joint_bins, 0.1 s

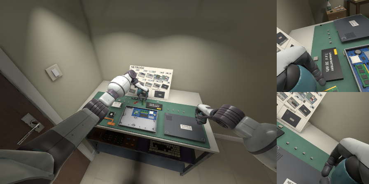R joints 41 62 -46 124 31 -69 56, 596 -280 144, 6 0 -100, 100 0 6, 0, tips 24 46 133, 27 71 135, 9 54 93. L joints 63 15 -33 46 73 -88 -59, 791 126 54, -28 -5 -96, -25 97 2, 6, tips 21 -39 153, 24 -77 155, 9 -54 93. Torso joints 554. Base. Head 13 41. Camera 130 19 722, 74 17 -65, 22 -98 0

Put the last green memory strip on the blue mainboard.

128 128 128 128 128 128 128 0 128 128 128 128 128 128 128 128 128 125 128 128 130 127 130 128 12 128 128 128 128 128 128 128 128 128 128 128 128 128 128 128
